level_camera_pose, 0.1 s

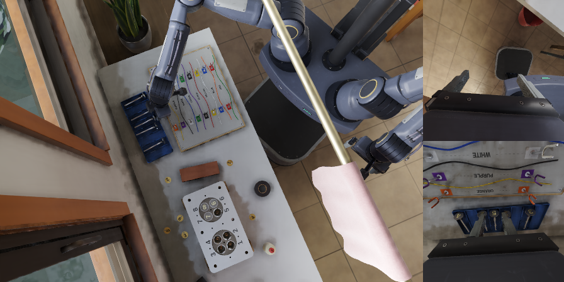R -211 1303 360, -22 97 -11, 44 0 -90, 36. L 496 1151 160, 0 100 0, -72 0 69, 110. Base. Camera 1365, 0 98 19, 100 0 0
R447826340478597489544500410036 L624788290500600500428500569110 B500500500

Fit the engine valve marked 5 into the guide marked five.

R447831340478597489544500410036
